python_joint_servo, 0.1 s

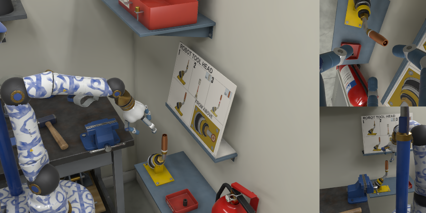R joints 37 -14 44 116 18 44 4, 475 110 339, 50 13 -86, 87 -12 48, 69, tips 0 -43 146, 37 21 146, -37 21 147. Torso joints 494. Camera 128 -1065 1212, 27 80 -54, 95 -32 1
arm.servo_j([0.642, -0.244, 0.760, 2.026, 0.320, 0.774, 0.065])
arm.gripper.move(0.069)
arm.move_thumb(0.000, -0.043, 0.146)
arm.move_index(0.037, 0.021, 0.146)
arm.move_middle(-0.037, 0.021, 0.147)
torso.move(0.494)

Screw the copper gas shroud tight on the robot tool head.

finish()
